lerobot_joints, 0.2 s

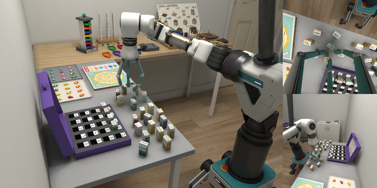R joints 133 71 -85 125 110 -106 -15, 539 -328 88, 1 0 -100, 30 95 1, 30, tips 0 -22 200, 19 11 199, -19 11 200. Torso joints 108. Base. Camera 947 534 594, -42 -76 -49, -88 47 3
{"j1.pos": 132.6, "j2.pos": 71.2, "j3.pos": -84.8, "j4.pos": 125.2, "j5.pos": 110.4, "j6.pos": -106.1, "j7.pos": -15.5, "grip.pos": 17, "thumb_x.pos": 0.0, "thumb_y.pos": -21.9, "thumb_z.pos": 199.5, "index_x.pos": 18.7, "index_y.pos": 10.9, "index_z.pos": 199.2, "middle_x.pos": -18.6, "middle_y.pos": 10.6, "middle_z.pos": 199.7, "t1.pos": 108.4, "forward.pos": 0.0, "left.pos": 0.0, "turn_left.pos": 0.0}

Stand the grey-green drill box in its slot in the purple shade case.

{"j1.pos": 133.8, "j2.pos": 74.5, "j3.pos": -85.8, "j4.pos": 129.0, "j5.pos": 111.8, "j6.pos": -106.1, "j7.pos": -12.1, "grip.pos": 17, "thumb_x.pos": 0.0, "thumb_y.pos": -22.0, "thumb_z.pos": 199.5, "index_x.pos": 18.7, "index_y.pos": 11.0, "index_z.pos": 199.2, "middle_x.pos": -18.5, "middle_y.pos": 10.6, "middle_z.pos": 199.7, "t1.pos": 108.7, "forward.pos": -0.1, "left.pos": 0.0, "turn_left.pos": 0.0}
